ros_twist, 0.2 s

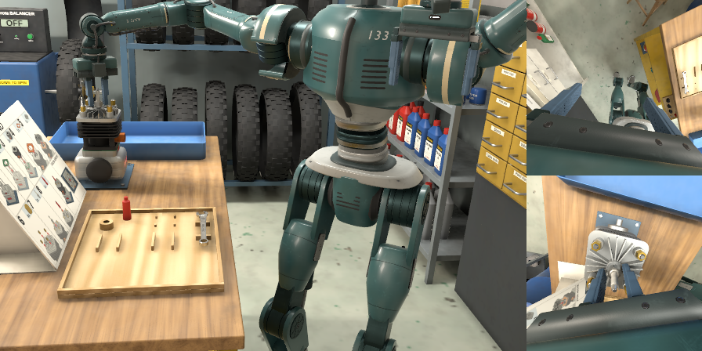R 185 -720 234, 0 1 -100, -89 45 1, 30. L 345 233 440, 0 0 -100, 0 -100 0, 110. Base. Camera 1278 451 617, -81 -46 -36, -51 86 3

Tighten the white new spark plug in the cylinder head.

right_twist: {linear: {x: 0.001, y: 0.000, z: -0.004}, angular: {x: 0.00, y: -0.01, z: 2.16}}
right_gripper: {position: 0.030}
left_twist: {linear: {x: 0.000, y: 0.000, z: 0.000}, angular: {x: 0.00, y: 0.00, z: 0.00}}
left_gripper: {position: 0.110}
cmd_vel: {linear: {x: 0.000, y: 0.000}, angular: {z: 0.00}}
